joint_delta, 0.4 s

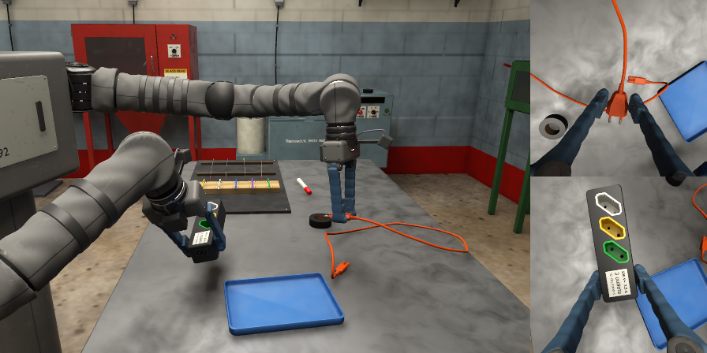R joints 54 28 -57 114 -138 95 -63, 469 38 90, 9 56 -82, 95 21 25, 49. L joints 82 27 -72 55 -134 107 -25, 716 230 107, 11 -13 -99, -29 -95 9, 34. Camera 795 -630 466, -27 91 -31, 96 29 0

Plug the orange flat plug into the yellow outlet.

R453512572434616358296490 L468605557718570473442466
